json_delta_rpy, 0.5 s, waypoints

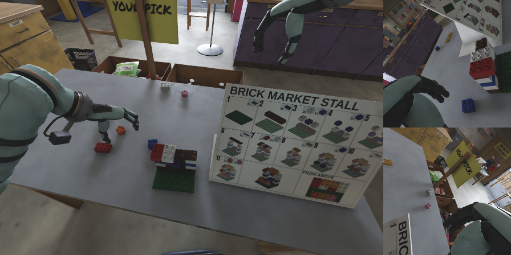R 520 -198 1122, 0 0 -100, 91 42 0, 52, tips 13 7 104, 18 71 105, 3 71 105. L 481 162 922, -1 0 -100, -56 83 0, 68, tips 12 1 105, 17 -79 105, 3 -79 105. Base. Camera 201 -6 1270, 64 -6 -77, -7 -100 2

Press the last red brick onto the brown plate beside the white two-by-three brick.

{"right": {"position": {"x": 0.2, "y": -0.8, "z": -0.5}, "rotation": {"roll": 0.1, "pitch": 0.0, "yaw": -0.1}, "thumb": {"thumb_x": -0.1, "thumb_y": 0.7, "thumb_z": -0.1}, "index": {"index_x": 0.0, "index_y": 0.1, "index_z": 0.0}, "middle": {"middle_x": 0.0, "middle_y": 0.2, "middle_z": 0.0}}, "left": {"position": {"x": 34.1, "y": 93.0, "z": -44.1}, "rotation": {"roll": 0.4, "pitch": -0.3, "yaw": -33.8}, "grip": 0.85, "thumb": {"thumb_x": 0.1, "thumb_y": -0.3, "thumb_z": 0.0}, "index": {"index_x": 0.0, "index_y": -0.2, "index_z": 0.0}, "middle": {"middle_x": 0.0, "middle_y": -0.2, "middle_z": 0.0}}, "base": {"forward": -0.2, "left": 0.0, "turn_left": 0.1}}
